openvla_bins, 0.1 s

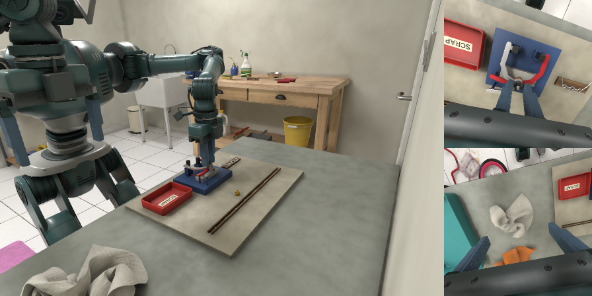R -257 -6 438, 3 93 37, 56 -32 77, 110. L -41 36 799, 3 93 38, 51 -34 79, 20. Base. Camera 413, -3 -93 -37

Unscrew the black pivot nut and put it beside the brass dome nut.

128 128 128 128 128 128 255 128 128 128 129 161 141 47 128 128 128
